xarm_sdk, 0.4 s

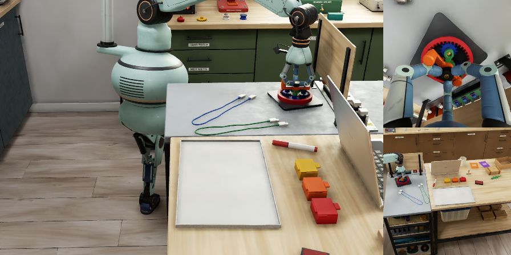R -196 -661 942, -1 -1 -100, 72 -69 0, 22, tips 0 -19 131, 16 8 132, -16 11 132. Base. Camera -1771 -955 1621, 80 36 -48, 41 -91 0
arm.set_servo_cartesian([-196.4, -661.4, 941.6, -179.9, 0.7, 46.1])
arm.set_gripper_position(130)
arm.move_thumb(0.0, -19.1, 131.5)
arm.move_index(16.4, 7.8, 131.7)
arm.move_middle(-15.9, 10.7, 131.9)
base.move(0.0, 0.0, 0.0)

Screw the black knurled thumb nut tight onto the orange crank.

arm.set_servo_cartesian([-199.3, -662.2, 941.5, -180.2, 0.5, -6.1])
arm.set_gripper_position(40)
arm.move_thumb(0.0, -12.1, 127.4)
arm.move_index(3.4, 2.8, 123.8)
arm.move_middle(-4.0, 1.8, 122.9)
base.move(-0.1, 0.1, 0.0)
